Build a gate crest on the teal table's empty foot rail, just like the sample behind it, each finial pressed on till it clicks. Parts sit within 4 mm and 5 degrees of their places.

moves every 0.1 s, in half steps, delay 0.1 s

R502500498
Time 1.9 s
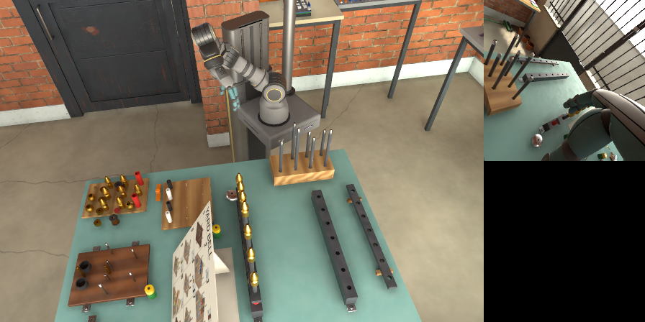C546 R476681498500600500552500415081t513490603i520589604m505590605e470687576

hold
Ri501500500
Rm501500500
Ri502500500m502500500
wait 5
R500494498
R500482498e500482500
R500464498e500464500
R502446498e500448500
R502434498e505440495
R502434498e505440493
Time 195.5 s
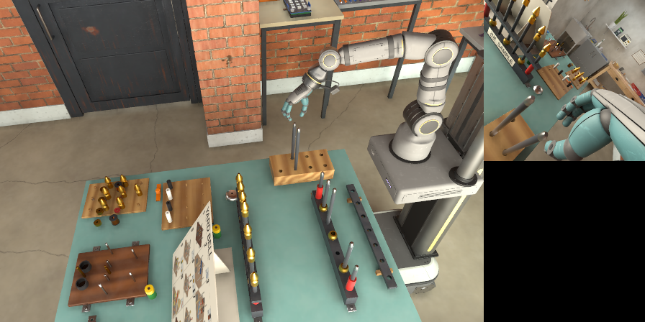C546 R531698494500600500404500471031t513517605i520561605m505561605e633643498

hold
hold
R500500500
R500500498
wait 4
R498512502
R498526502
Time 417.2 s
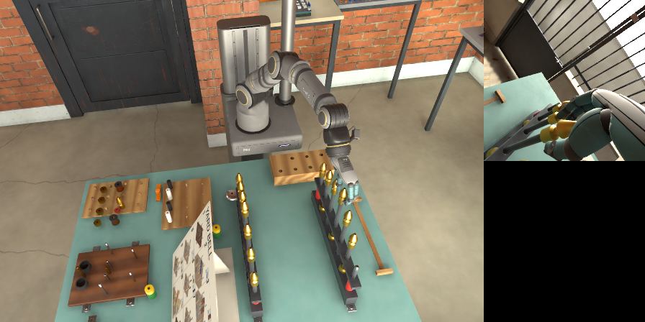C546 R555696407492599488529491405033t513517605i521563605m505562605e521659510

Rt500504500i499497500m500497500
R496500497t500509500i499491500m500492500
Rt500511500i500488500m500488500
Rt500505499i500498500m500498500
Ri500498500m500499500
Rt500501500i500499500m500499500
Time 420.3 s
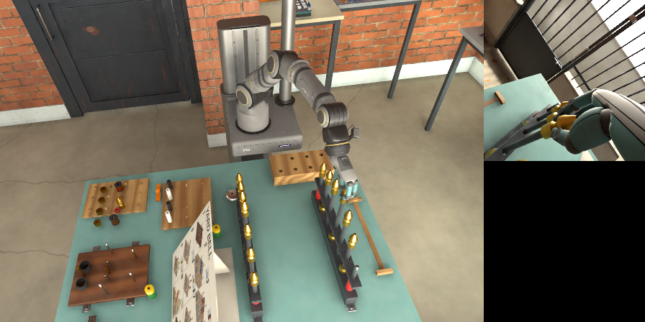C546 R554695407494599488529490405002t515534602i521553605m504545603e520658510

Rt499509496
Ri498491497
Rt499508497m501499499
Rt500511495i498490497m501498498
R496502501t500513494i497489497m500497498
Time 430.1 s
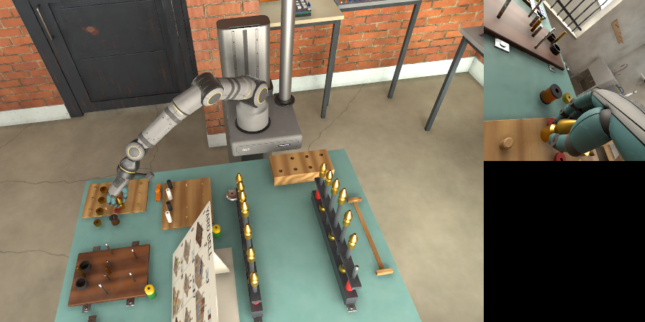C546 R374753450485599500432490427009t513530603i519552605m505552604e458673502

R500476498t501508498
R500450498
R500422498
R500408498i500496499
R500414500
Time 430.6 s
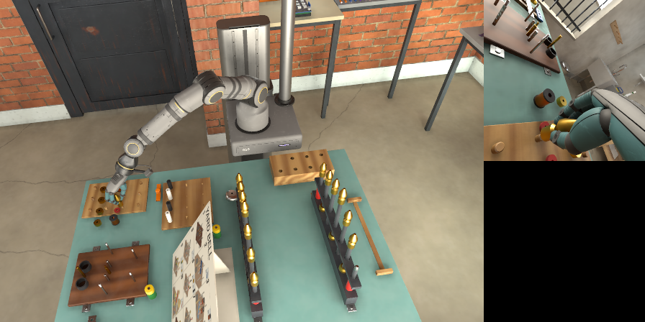C546 R374745450485599500432490427007t513531603i520551605m505551605e462670502

R502436500
hold
hold
hold
hold
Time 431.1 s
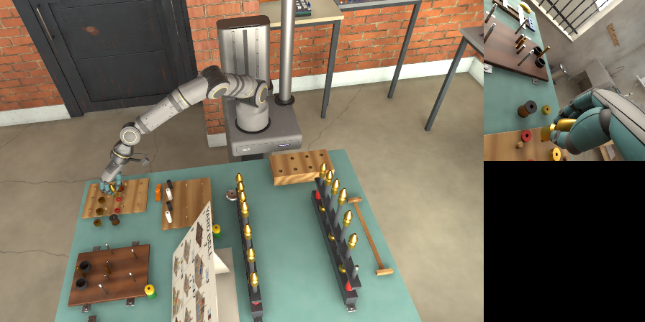C546 R374735450485599500432490427007t513531603i520551605m505551605e464667503

hold
hold
R498500500
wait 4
B496500500
B484500500
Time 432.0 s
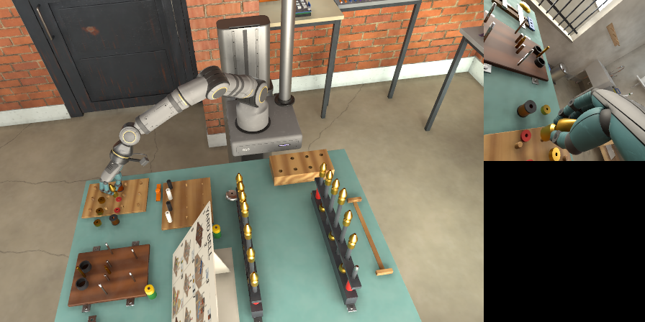C546 R374735450485599501432490427007t513531603i520551605m505551605e464668503

B467500500
B453500500
B448500500
B453500500
B466500500
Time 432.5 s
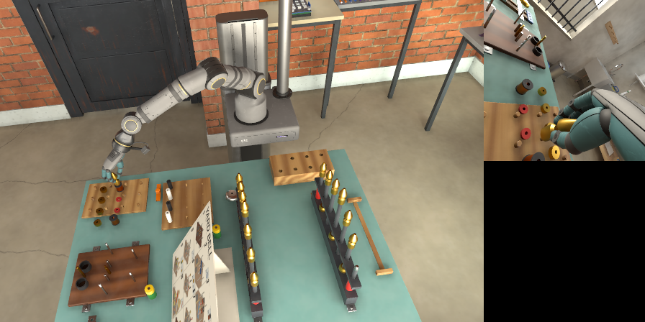C546 R371735469485599500432490427007t513531603i520551605m505551605e461668524

B484500500
B496504497
B500510492
B498519485
R503494505500500500500 B495527478
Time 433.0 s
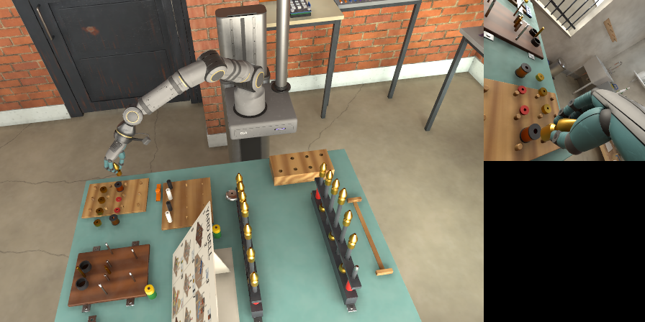C546 R371736476485599501431491428007t513531603i520551605m505551605e463668529

B494536472
B493543466
B493550461
B492555456
B492561451
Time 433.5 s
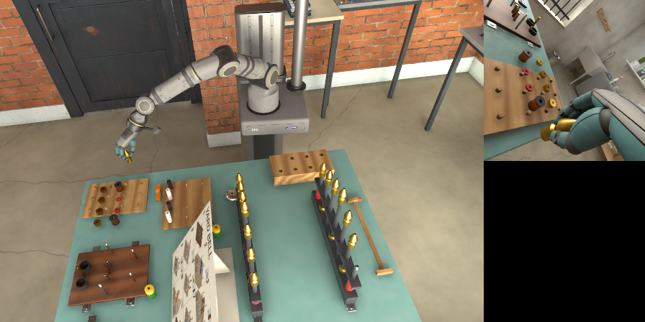C546 R380735495486599503424491436007t513531603i520551605m505551605e478668538

B491566447
B491571444
B491574442
B491576440
B491578438
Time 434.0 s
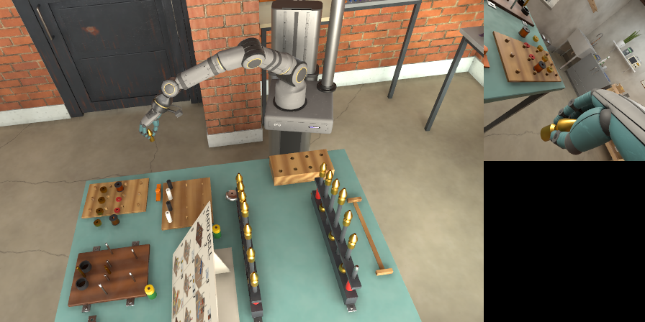C546 R399735524487599505413491451007t513531603i520551605m505551605e504668548

B490579438
B490578438
B490577439
B491575440
B491572443
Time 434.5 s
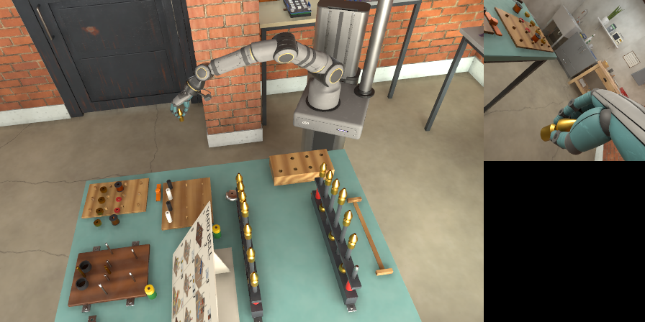C546 R426735552488599508405491471007t513531603i520551605m505551605e534668553

R500500498 B492567446
B492563450
B492558454
B493552459
B494544465
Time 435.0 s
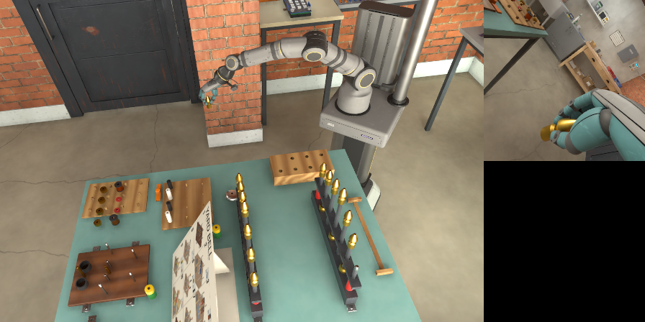C546 R453735570489599510401491488007t513531603i520551605m505551605e558668552

B495537470
B495530476
Rt500507498i499495498m500495498 B496522482
B497514489
hold
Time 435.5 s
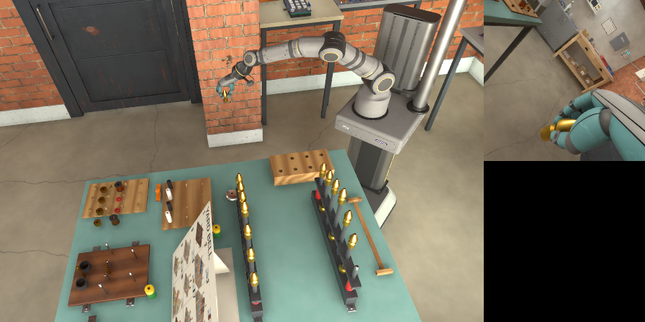C546 R468735577490599511401490497007t513531604i520551605m505551605e569668550

Rt499504499i499498500m500497499 B501506493
B503513483
Rt500504499 B505524470
B507533458
B510541447
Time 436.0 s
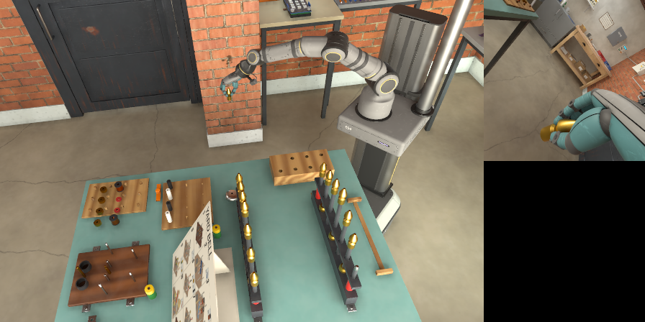C546 R473735582491599511400491503008t513530604i520551605m505551605e573668548

B512548437
B514554429
B515559422
B517563417
B517565415
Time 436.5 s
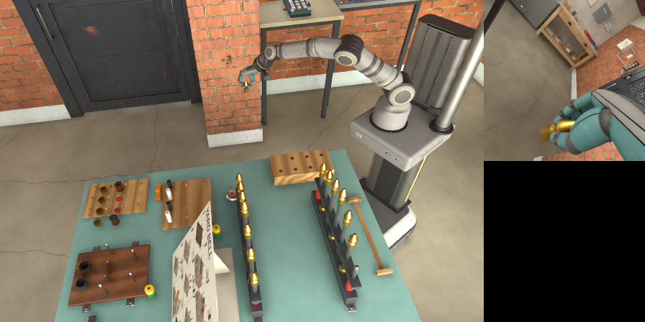C546 R495735596494599513404491526008t513530604i520551605m505551605e585668540

B518565414
B517564415
B517562418
B515559423
B514554430
